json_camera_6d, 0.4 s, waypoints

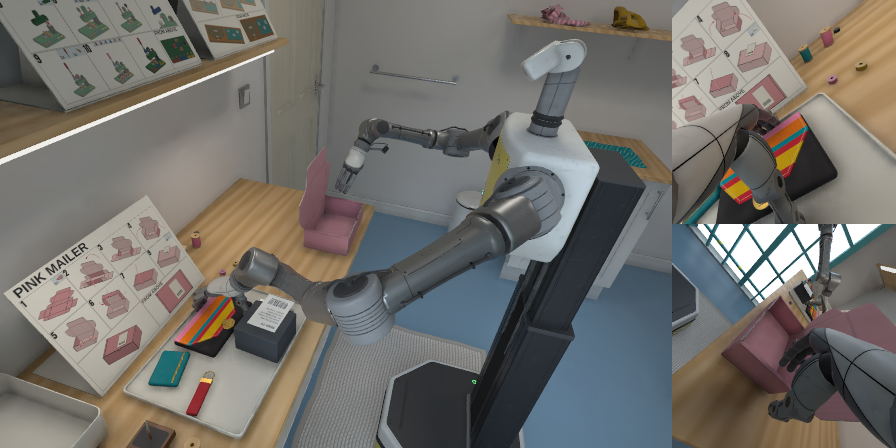R 40 -150 1568, -37 73 58, -29 50 -82, 56, tips 13 15 134, 25 87 135, 6 87 135, -11 87 131. L -303 239 1115, -8 83 55, 96 22 -20, 104, tips 8 21 127, 25 -124 128, 6 -124 128, -11 -124 125. Base. Camera 851, 7 -83 -55
{"right": {"position": [0.040, -0.150, 1.568], "rotation": [0.883, 0.468, -0.031, -0.293, 0.498, -0.817], "gripper": 0.056, "thumb": [0.013, 0.015, 0.134], "index": [0.025, 0.087, 0.135], "middle": [0.006, 0.087, 0.135], "ring": [-0.011, 0.087, 0.131]}, "left": {"position": [-0.303, 0.239, 1.115], "rotation": [0.284, -0.507, 0.814, 0.956, 0.220, -0.197], "gripper": 0.104, "thumb": [0.008, 0.021, 0.127], "index": [0.025, -0.124, 0.128], "middle": [0.006, -0.124, 0.128], "ring": [-0.011, -0.124, 0.125]}, "base": [0.000, 0.000, 0.000]}

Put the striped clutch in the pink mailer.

{"right": {"position": [0.041, -0.150, 1.568], "rotation": [0.883, 0.468, -0.031, -0.293, 0.498, -0.817], "gripper": 0.055, "thumb": [0.012, 0.015, 0.134], "index": [0.025, 0.087, 0.135], "middle": [0.006, 0.087, 0.135], "ring": [-0.011, 0.088, 0.131]}, "left": {"position": [-0.312, 0.217, 1.076], "rotation": [0.301, -0.503, 0.810, 0.950, 0.228, -0.211], "gripper": 0.104, "thumb": [0.007, 0.021, 0.126], "index": [0.025, -0.124, 0.128], "middle": [0.006, -0.124, 0.128], "ring": [-0.011, -0.125, 0.124]}, "base": [0.000, 0.000, 0.000]}
